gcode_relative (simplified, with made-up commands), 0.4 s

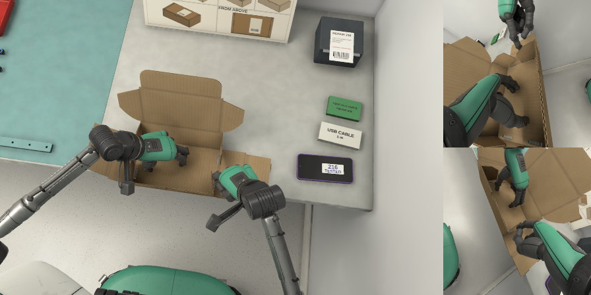R 384 -158 860, -11 -9 -99, 80 59 -14, 0, tips 32 78 94, 28 109 122, 5 40 64, -10 37 59, -22 38 54. L 452 21 817, 0 0 -100, -42 91 0, 65, tips 15 -5 125, 24 -86 125, 7 -85 125, -10 -40 63, -21 -39 57. Base. Camera 148 -140 1829, 34 2 -94, 14 -99 3

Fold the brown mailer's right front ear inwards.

T1 G91 G1 X-36.6 Y35.9 Z1.5 A-3.6 B4.8 C-4.4 S0.0
T2 G91 G1 X0.0 Y0.0 Z0.0 A0.0 B0.0 C0.0 S49.9
T2 M100 (thumb) -0.9 7.7 -0.3
T2 M100 (index) 0.3 -4.4 0.8
T2 M100 (middle) 0.2 -3.6 0.8
T2 M100 (ring) -0.9 -0.8 -3.5
T2 M100 (little) -0.3 -1.1 -2.9
